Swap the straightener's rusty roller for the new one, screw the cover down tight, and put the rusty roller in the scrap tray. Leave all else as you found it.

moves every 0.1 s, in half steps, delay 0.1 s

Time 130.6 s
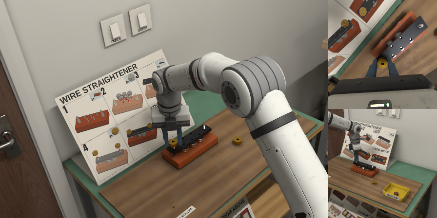C535 R490688467500600501600500499029e531591392

hold
R500502500
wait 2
R500502500500546500500
R500502500500590500500
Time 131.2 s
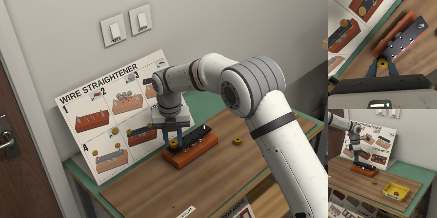C535 R490688467500600501600500496029e531592392

R500502500500608500500
R500502500498610500500
R500502500500612502500
R498502500500612502500
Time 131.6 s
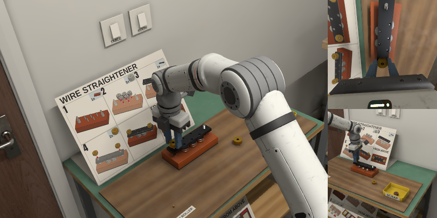C535 R490688467501600500568500427029e531592392

R498502500500612500500
R498502500500610502500
R498502502500610502500
R498502502500610502500
